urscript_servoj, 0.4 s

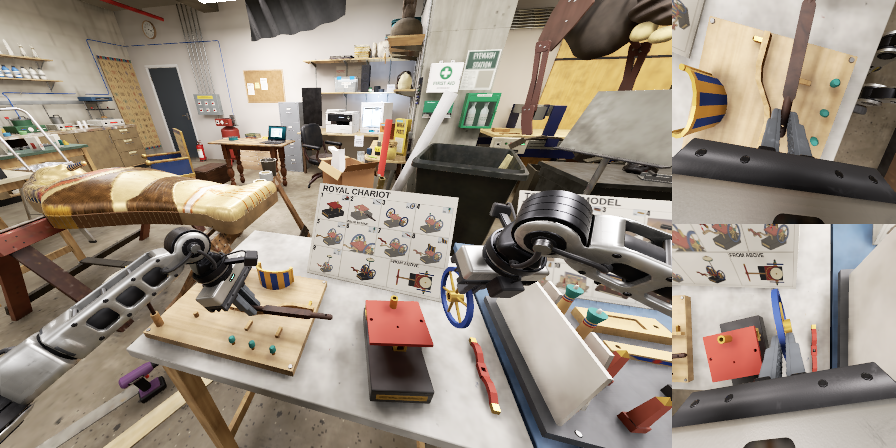R joints 75 46 -68 114 -116 89 53, 488 -166 175, 42 6 -90, 16 -99 1, 7. L joints 25 50 -18 104 -110 91 -63, 447 283 64, 19 -33 -92, -98 -5 -18, 11. Torso joints 469. Base. Camera 129 18 489, 86 17 -49, 20 -98 0
servoj([1.3176, 0.8078, -1.1926, 1.9874, -2.0216, 1.5601, 0.9262]) # right
rq_move(239) # right
servoj([0.4333, 0.8807, -0.3138, 1.8222, -1.9126, 1.5799, -1.0919]) # left
rq_move(230) # left
set_torso([0.469])
set_base([0.000, 0.000, 0.0000])

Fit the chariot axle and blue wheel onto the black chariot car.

servoj([1.2685, 0.8150, -1.2179, 1.9931, -2.0736, 1.5146, 0.9350]) # right
rq_move(255) # right
servoj([0.4819, 0.7614, -0.3974, 1.9511, -2.0688, 1.6067, -0.8184]) # left
rq_move(254) # left
set_base([0.000, 0.000, 0.0002])
